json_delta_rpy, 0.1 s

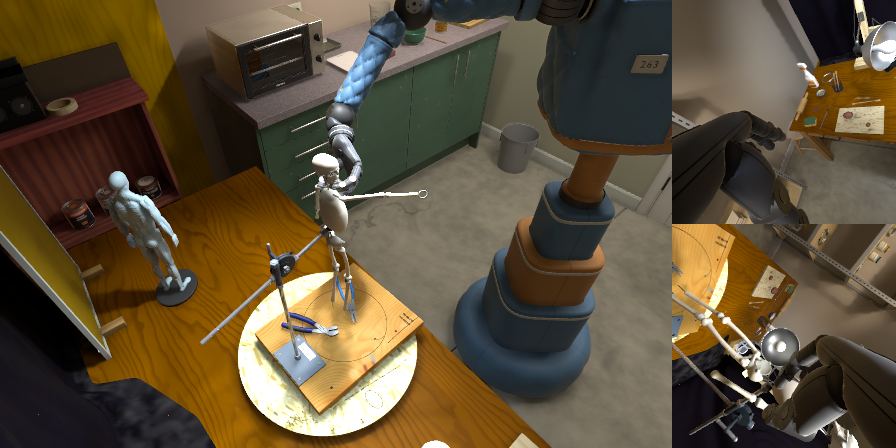R 348 -768 1204, 84 -52 -16, 48 84 -24, 7, tips 23 27 124, 25 67 125, 6 34 90, -14 67 121. L 432 -7 1433, 0 0 -100, -100 0 0, 96, tips 17 13 122, 29 -106 123, 6 -107 125, -18 -107 121. Camera 1081 -654 1812, -71 -10 -70, -8 99 -6

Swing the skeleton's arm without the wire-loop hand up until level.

{"right": {"position": {"x": 3.8, "y": -2.8, "z": -0.1}, "rotation": {"roll": 0.2, "pitch": 0.1, "yaw": 0.3}, "grip": 0.06}}
